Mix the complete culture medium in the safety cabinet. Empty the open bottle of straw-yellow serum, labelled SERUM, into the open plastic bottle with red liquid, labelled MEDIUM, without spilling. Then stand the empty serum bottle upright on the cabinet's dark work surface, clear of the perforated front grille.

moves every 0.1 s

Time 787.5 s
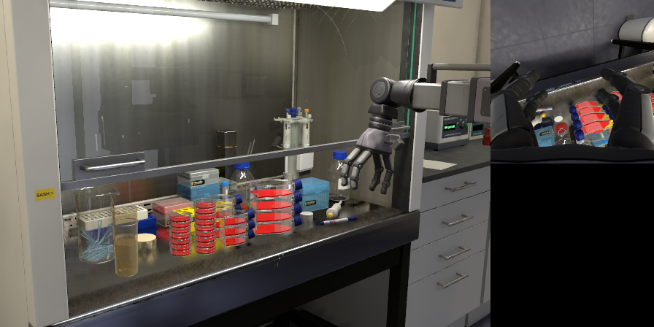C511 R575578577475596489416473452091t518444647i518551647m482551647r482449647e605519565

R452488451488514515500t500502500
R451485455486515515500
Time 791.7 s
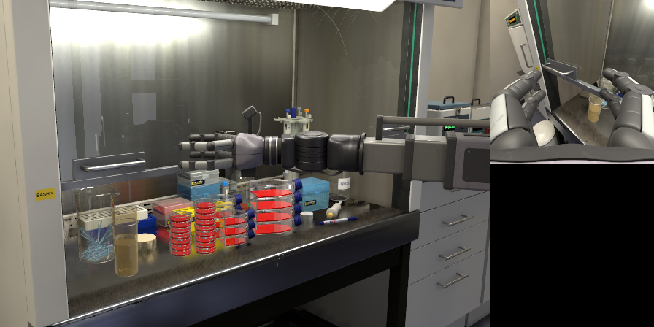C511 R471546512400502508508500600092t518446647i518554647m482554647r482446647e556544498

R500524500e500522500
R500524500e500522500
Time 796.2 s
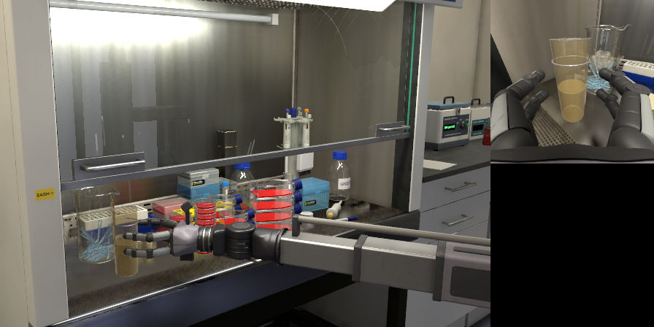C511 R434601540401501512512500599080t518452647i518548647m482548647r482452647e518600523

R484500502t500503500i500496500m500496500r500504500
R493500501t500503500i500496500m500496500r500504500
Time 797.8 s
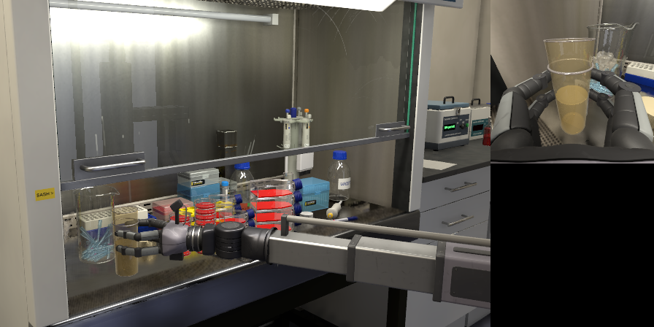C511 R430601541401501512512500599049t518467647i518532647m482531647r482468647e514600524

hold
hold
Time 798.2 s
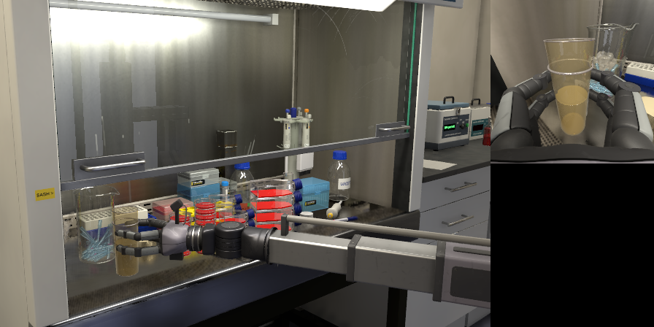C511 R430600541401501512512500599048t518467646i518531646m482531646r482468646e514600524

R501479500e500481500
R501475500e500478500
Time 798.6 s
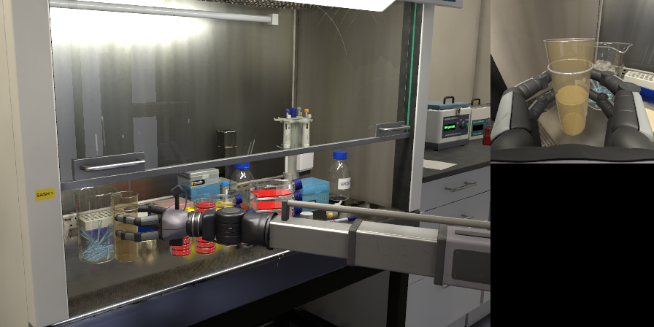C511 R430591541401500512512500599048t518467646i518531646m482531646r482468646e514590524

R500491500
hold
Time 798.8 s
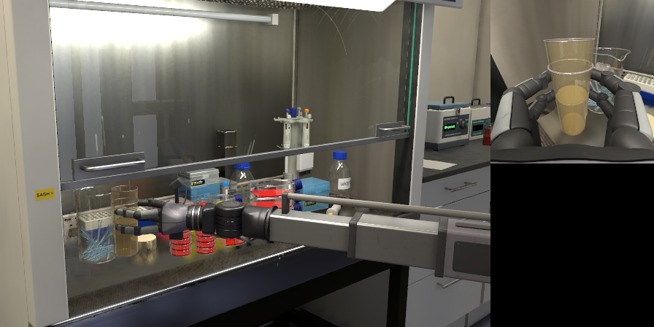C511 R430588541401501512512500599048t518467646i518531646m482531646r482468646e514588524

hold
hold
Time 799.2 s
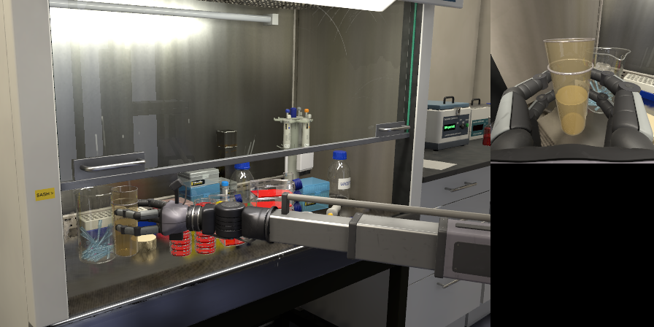C511 R430588541401500512512500599048t518467646i518531646m482531646r482468646e514588524

R513499498
R525499497500502500500
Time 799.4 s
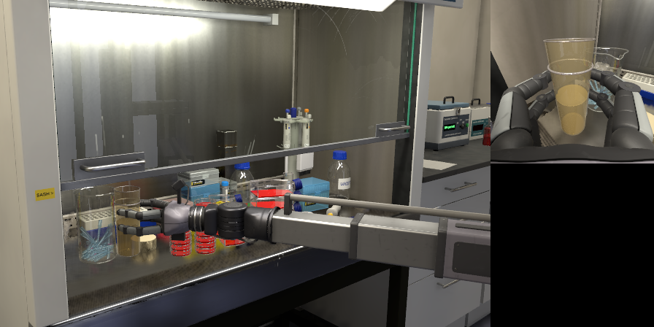C511 R432588540401500512512500599048t518467646i518531646m482531646r482468646e516588523

R535500497500503500500
R545500498500504500500
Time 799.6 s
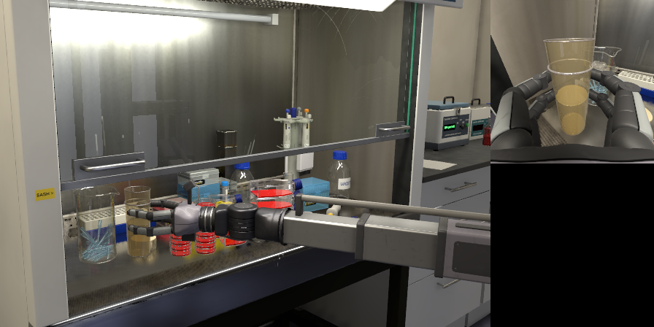C511 R440588539401500515515500599048t518467646i518531646m482531646r482468646e523588521

R552500501500505500500
R554500507500505500500
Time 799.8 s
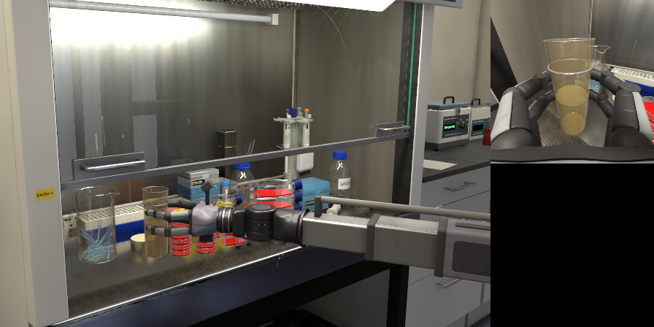C511 R451588540402500518518500598048t518467646i518531646m482531646r482468646e534588518

R553500513500506500500
R548500521500507500500
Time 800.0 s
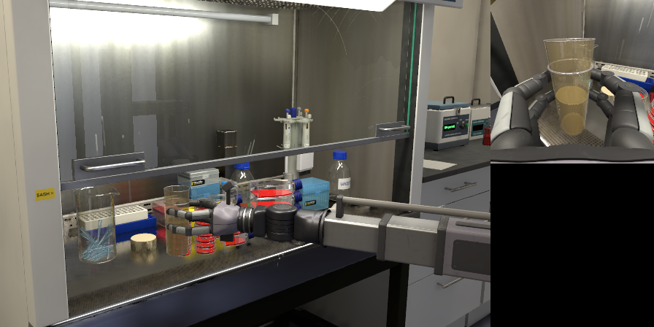C511 R463588542403500522522500597048t518467646i518531646m482531646r482468646e545588518

R545500526500507500500
R544500531500507500500
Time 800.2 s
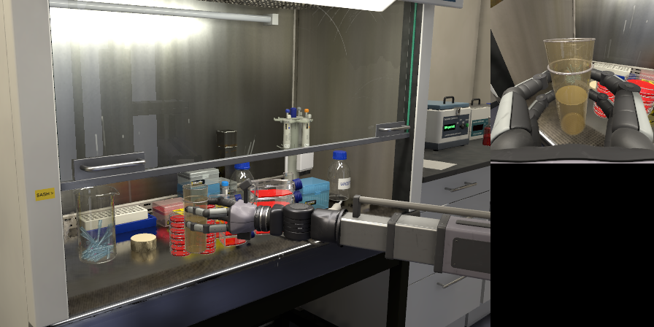C511 R470588546403500526526500597048t518467646i518531646m482531646r482468646e554588520

R542500533500507500500
R540500534500507500500
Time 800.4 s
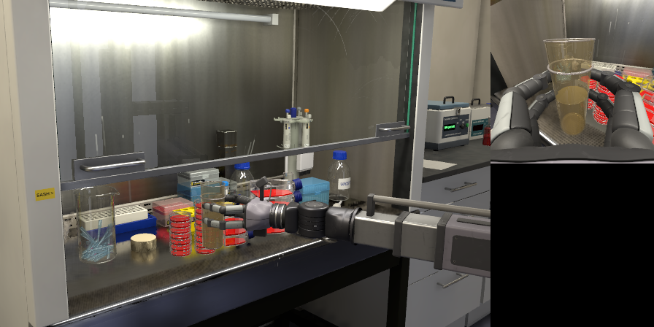C511 R480588553405500531531500595048t518467646i518531646m482531646r482468646e562588523

R541500535500508500500
R542500535500508500500
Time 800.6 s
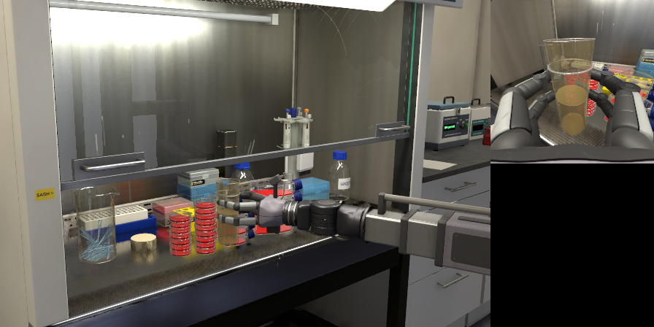C511 R491588563407500537537500593048t518467646i518531646m482531646r482468646e569588526

R542500534500508500500
R541500534500508500500
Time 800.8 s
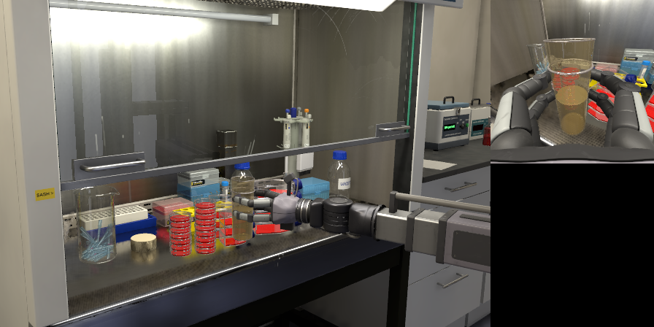C511 R500588571410500543543500590048t518467646i518531646m482531646r482468646e576588529

R541499534500508500500
R541500535500508500500
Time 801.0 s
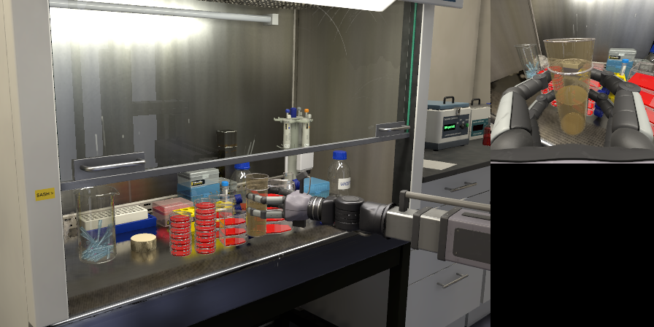C511 R510588578412500548548500588048t518467646i518531646m482531646r482468646e583588533

R541500534500508500500
R541500533500508500500
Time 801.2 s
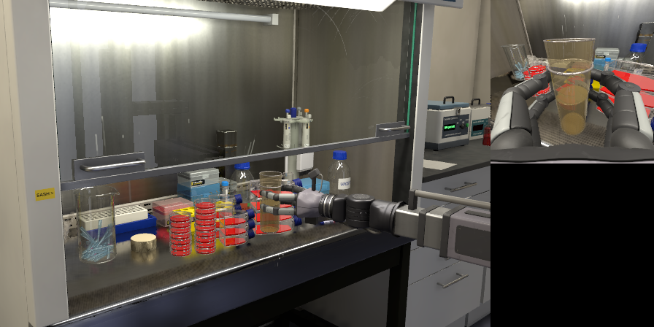C511 R519588586415500552552500585048t518467646i518531646m482531646r482468646e589588536

R542500535500508500500
R541500535500507500500
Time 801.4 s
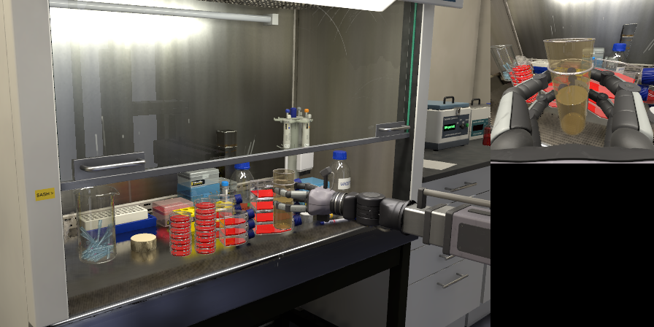C511 R528588593418500557557500582048t518467646i518531646m482531646r482468646e595588540

R541500535500508500500
R542500535500508500500
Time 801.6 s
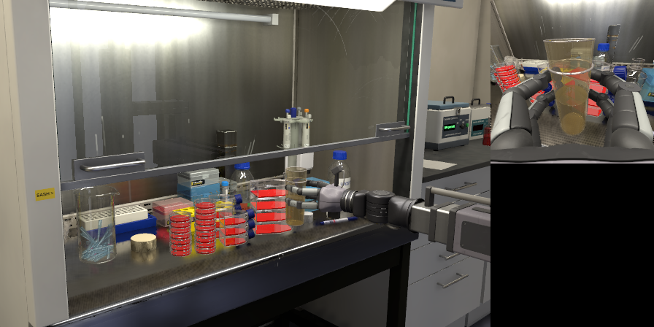C511 R537588601421500562562500579048t518467646i518531646m482531646r482468646e602588544

R541500534500508500500
R540500534500508499500
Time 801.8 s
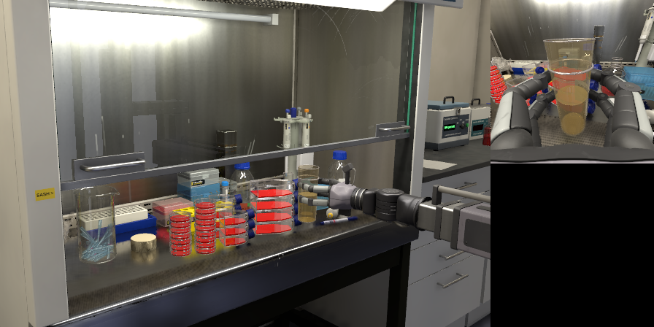C511 R544588607424500565565500576048t518467646i518531646m482531646r482468646e607588548

R540499534501507498500
R540499538504507496500
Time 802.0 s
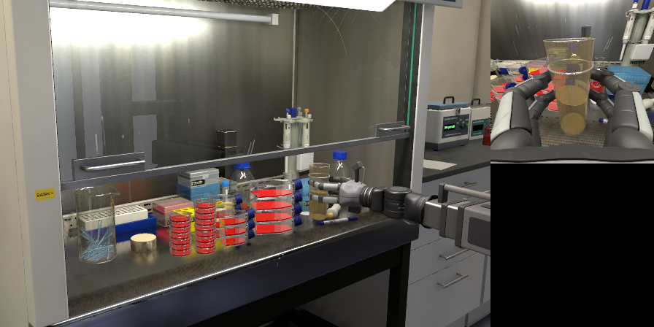C511 R556588616428501570570499572048t518467646i518531646m482531646r482468646e613588552

R536499538507505493500
R532500539511504490500
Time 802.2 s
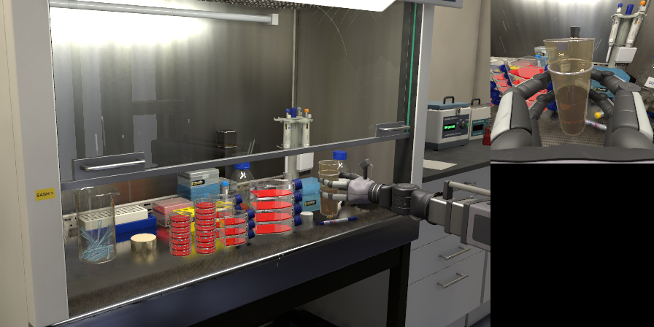C511 R564588625431501572572492569048t518467646i518531646m482531646r482468646e618587558

R528499538513503488500
R521498536515502487500
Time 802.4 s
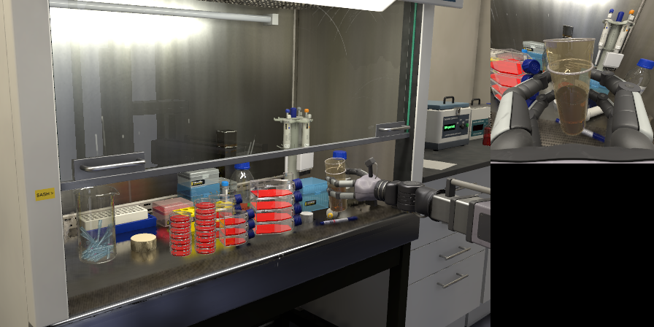C511 R569588631432501574572482567048t518467646i518531646m482531646r482468646e622588565

R515498534515501486500
R509496533516501486500
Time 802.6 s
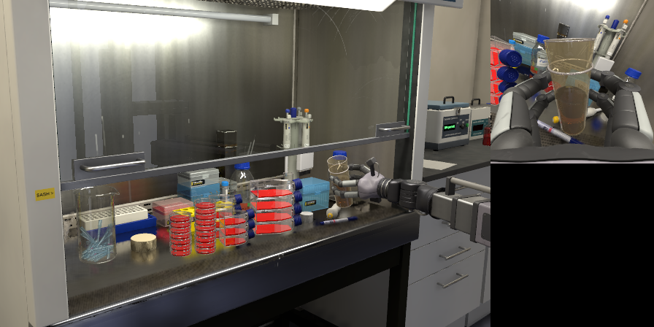C511 R574588640433499574570464562048t518467646i518531646m482530646r482468646e625588572

R502493531516502486500
R493492529517502487500
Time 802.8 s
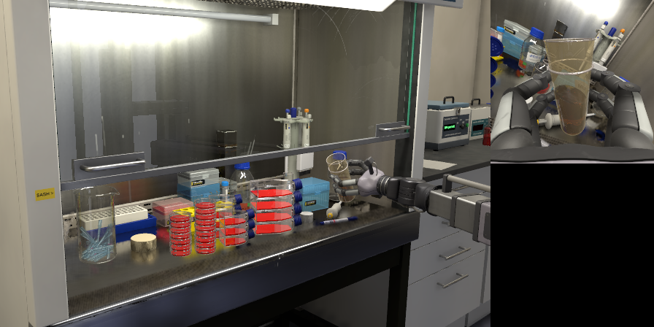C511 R575586647434497575566449556048t518467646i518531646m482530646r482468646e625588578

R486490528517502488500
R480489530517502488500
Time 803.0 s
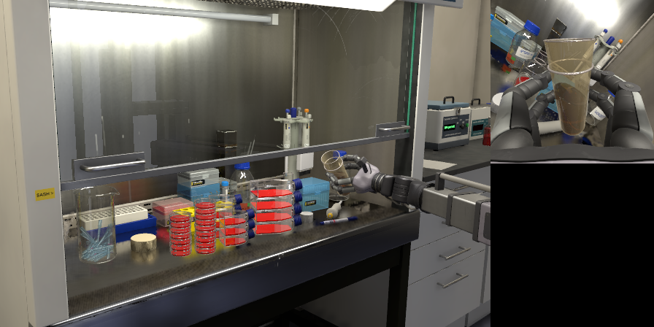C511 R573585652434494575562440550048t518467646i518531646m482530646r482468646e622588584

R475490532517502488500
R469491536515502489500
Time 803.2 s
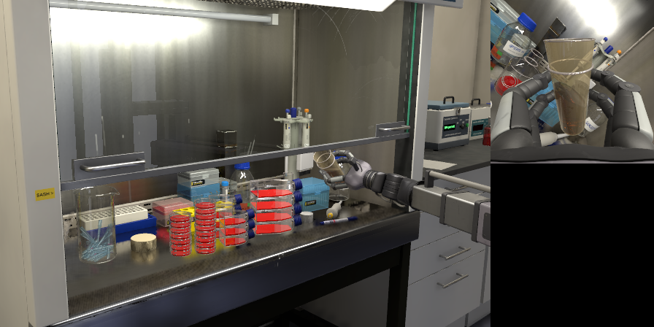C511 R568582659435491575557429541048t518467646i518531646m482530646r482468646e617588591

R466493538512502491500
R468495535508502493500
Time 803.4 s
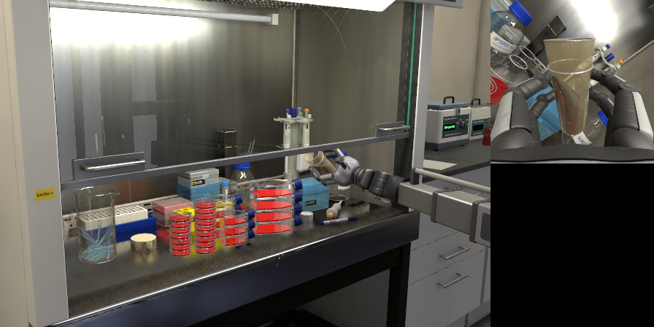C511 R561581667435488575552421532048t518467646i518531646m482530646r482468646e609588600

R473497529506501495500
R482498520504501497500
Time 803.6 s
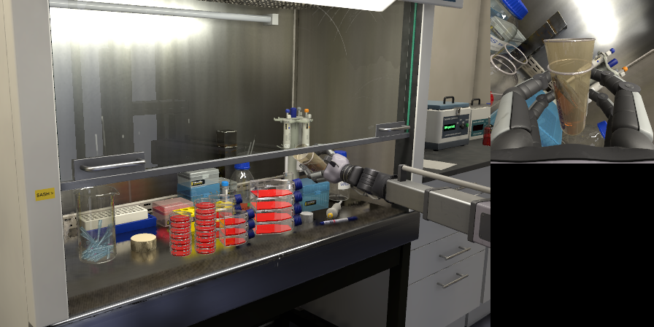C511 R553580676435487575548416526048t518467646i518531646m482530646r482468646e604588607

R489500512502500498500
R495499504501500499500
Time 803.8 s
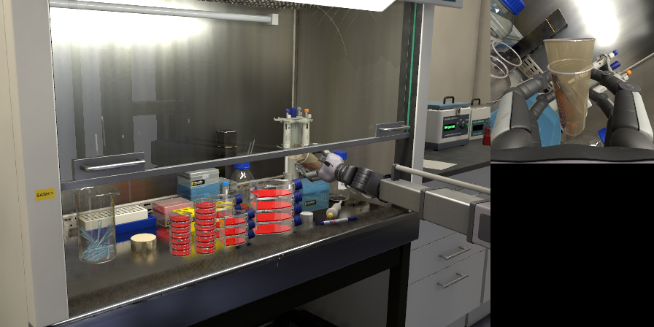C511 R551580679435486575547415525048t518467646i518531646m482530646r482468646e601588610

hold
hold
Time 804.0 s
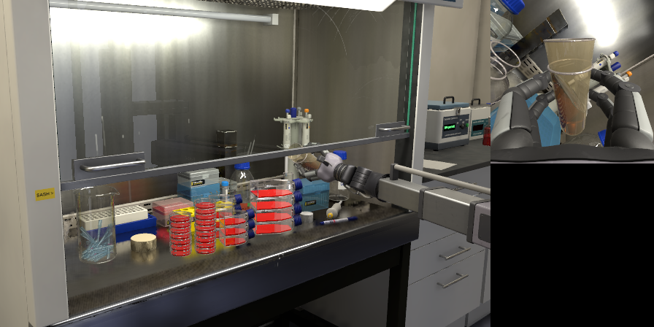C511 R550580679435486575546415524048t518467646i518531646m482530646r482468646e601588610

hold
R500500500
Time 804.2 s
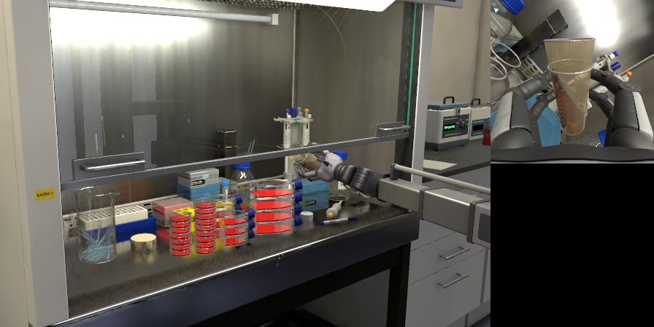C511 R550580679435486575547415524048t518467646i518531646m482530646r482468646e601588610

hold
hold
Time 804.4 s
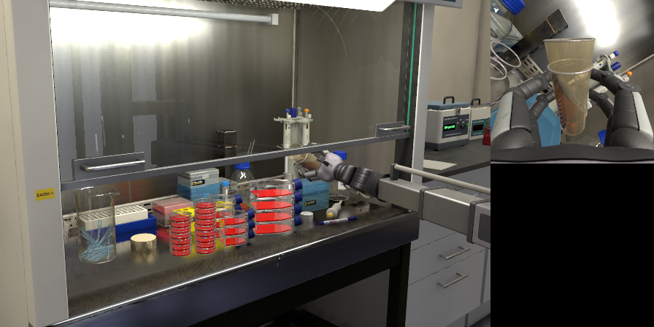C511 R550580679435486575547415525048t518467646i518531646m482530646r482468646e601588610

hold
hold
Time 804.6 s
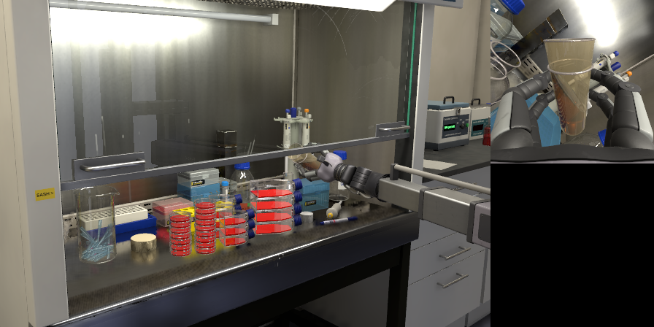C511 R550580679435486575547415525048t518467646i518531646m482530646r482468646e601588610

hold
hold
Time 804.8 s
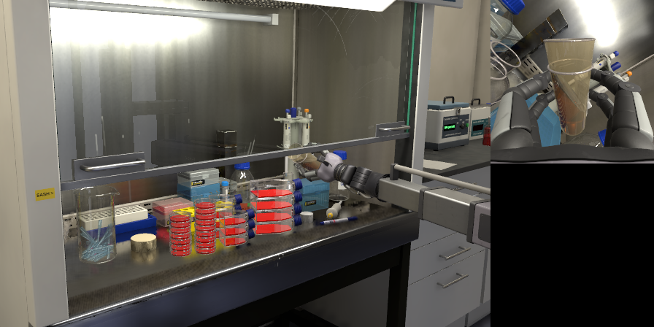C511 R550580679435486575547415525048t518467646i518531646m482530646r482468646e601588610

hold
hold
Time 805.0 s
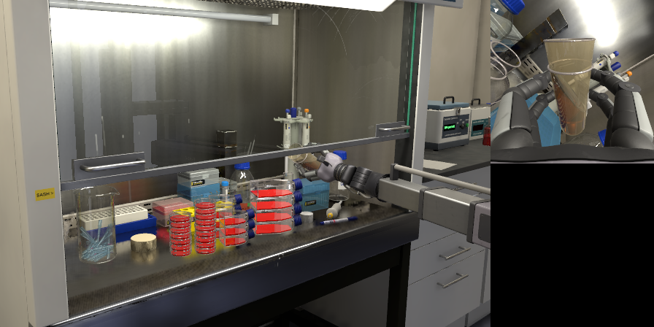C511 R550580679435486575547415525048t518467646i518531646m482530646r482468646e601588610

hold
hold
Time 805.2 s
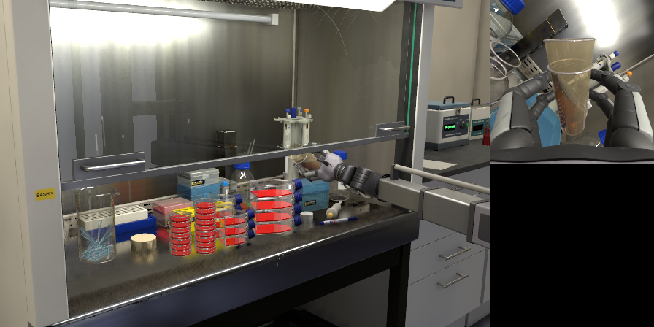C511 R550580679435486575547415525048t518467646i518531646m482530646r482468646e601588610

hold
hold
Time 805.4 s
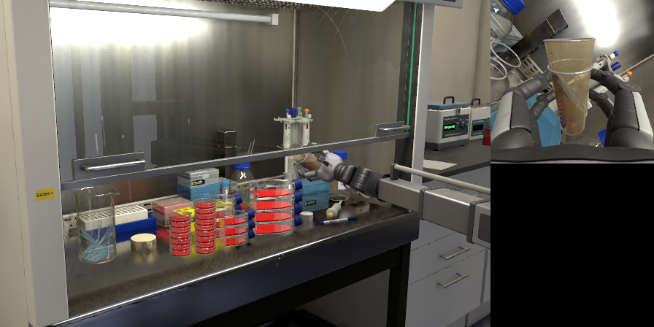C511 R550580679435486575547415525048t518467646i518531646m482530646r482468646e601588610

R500502500502500496500
R500505499503501492500
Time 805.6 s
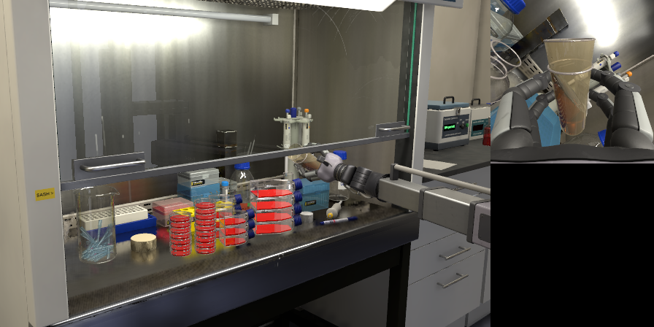C511 R550580679435487575545414524048t518467646i518531646m482530646r482468646e601588610

R500506499504501491500
R499505499504501491500
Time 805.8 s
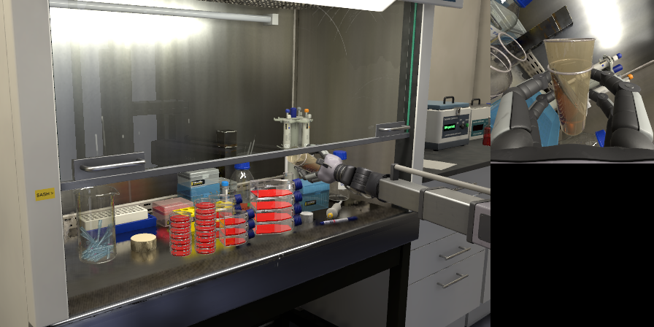C511 R550581679435489575539410521048t518467646i518531646m482530646r482468646e601588610

R499504500504501492500
R499503500504500493500
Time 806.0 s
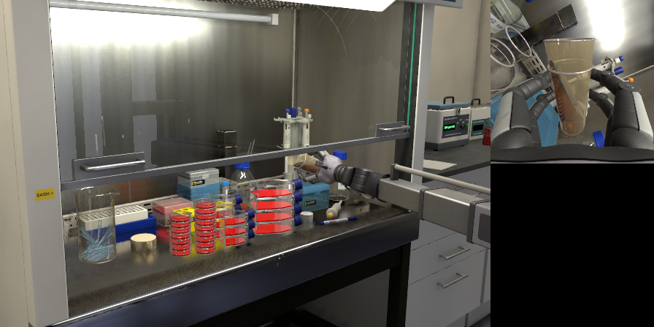C511 R550582679435491575535408519048t518467646i518531646m482530646r482468646e601588610

R499501500503500495500
R500500499502501497500
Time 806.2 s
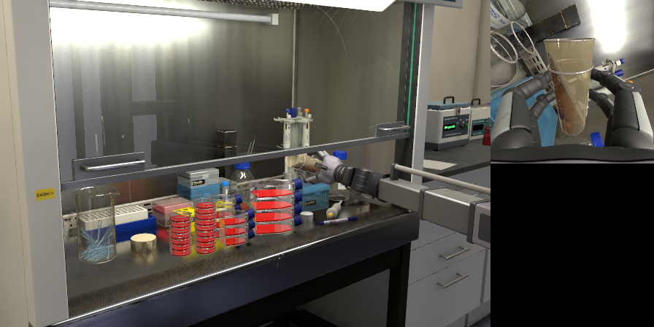C511 R550583679434491575530406516048t518467646i518531646m482530646r482468646e601588610

R500500499502501498500
R500500500501500498500
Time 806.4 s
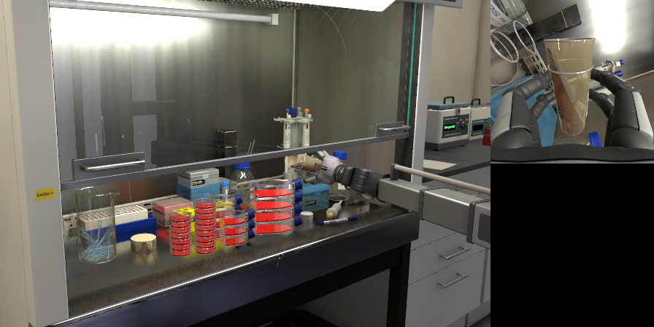C511 R550583679435492575529405514048t518467646i518531646m482530646r482468646e601588610

R500500500501500499500
R500499500501500499500
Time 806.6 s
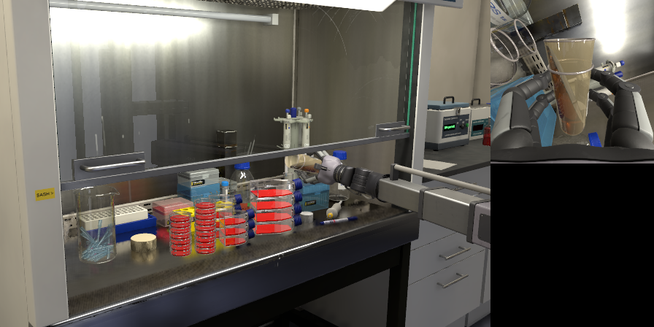C511 R550583679435492575528405514048t518467646i518531646m482530646r482468646e601588610

R501499500501500499500
R501500500501500499500
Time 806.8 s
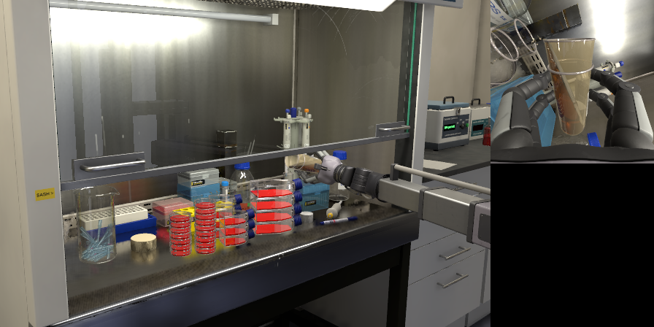C511 R550583679435491575527405513048t518467646i518531646m482530646r482468646e601588610

R500500500501500498500
hold
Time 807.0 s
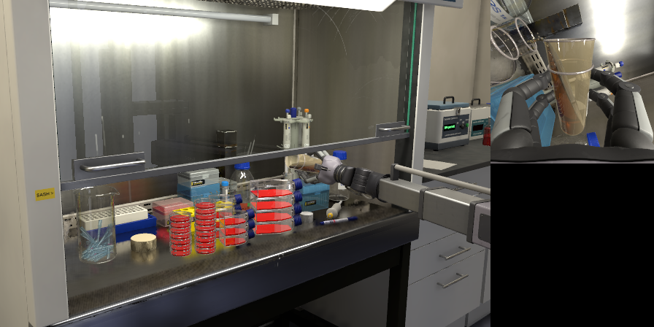C511 R550583679435491575527404512048t518467646i518531646m482530646r482468646e601588610

R500499500501500499500
R501499500501500499500
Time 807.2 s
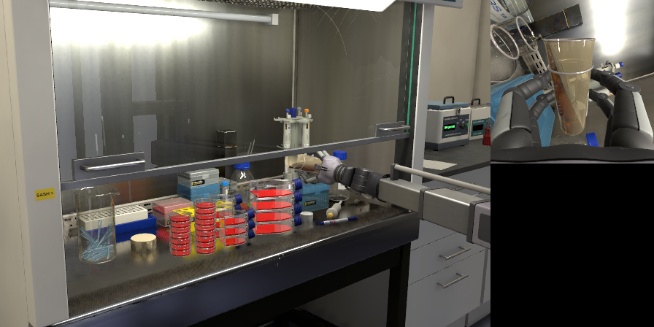C511 R550583679435491575526404511048t518467646i518531646m482530646r482468646e601588610

R501500500501500499500
R500500500501500499500
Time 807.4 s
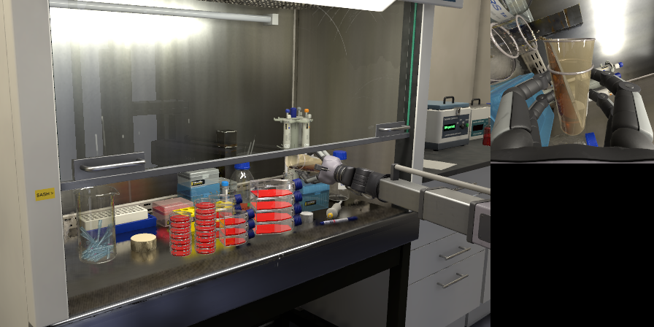C511 R550583679435491575525404511048t518467646i518531646m482530646r482468646e601588610

R500499500501500499500
R500499500501500498500
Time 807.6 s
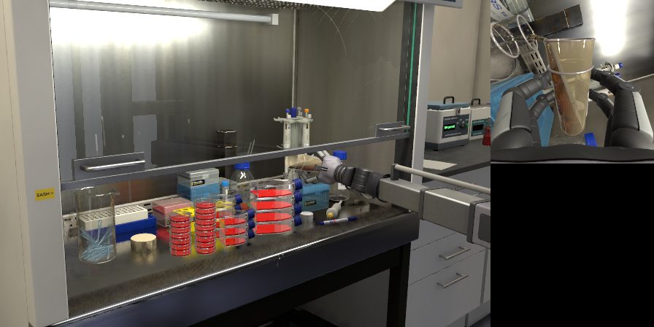C511 R550583679435491575524404510048t518467646i518531646m482530646r482468646e601588610

hold
R500500500501500499500
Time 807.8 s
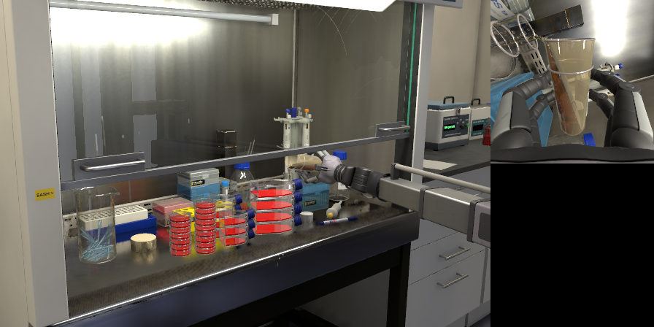C511 R550583679434492575523403510048t518467646i518531646m482530646r482468646e601587610

R500501500502500499500
hold
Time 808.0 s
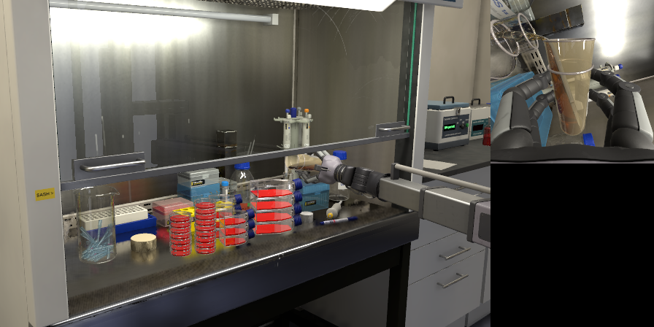C511 R550583679434492575522403509048t518467646i518531646m482530646r482468646e601588610

R500500500501501499500
hold
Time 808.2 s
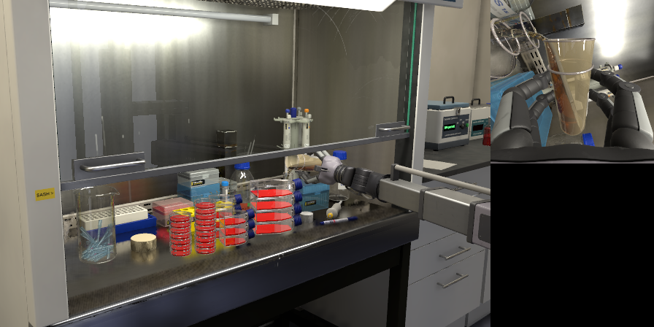C511 R550583679435491575522403508048t518467646i518531646m482530646r482468646e601588610

R500499499501500499500
R500500499501500498500
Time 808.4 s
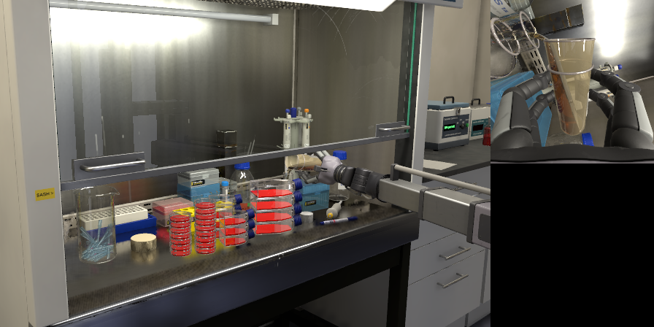C511 R550583679435491575521403507048t518467646i518531646m482530646r482468646e601588610

R500500500501500498500
hold
